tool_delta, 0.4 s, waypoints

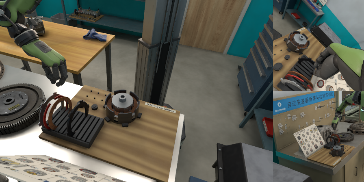R -246 381 461, -3 99 -14, 97 0 -23, 7, tips 15 36 124, 23 58 126, 6 58 125, -10 40 66. Base. Camera 617, 5 66 75, 100 -7 0

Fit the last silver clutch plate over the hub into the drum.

R502499500500500500501t500500500i500500500m500500500r500500500 B500500456
